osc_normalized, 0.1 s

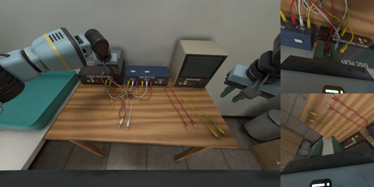R 428 -341 204, 19 -14 -97, 58 81 0, 29. L 685 171 144, 41 0 -91, 1 100 0, 21. Base. Head 0 49. Camera 202 0 480, 66 0 -75, 0 -100 0

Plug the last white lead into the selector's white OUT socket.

[0.000, 0.000, 0.000, 0.000, 0.000, 0.000, 0.48, -0.016, 0.010, 0.082, 0.000, 0.000, 0.000, 0.62, 0.000, 0.000, 0.000, 0.000, 0.000]
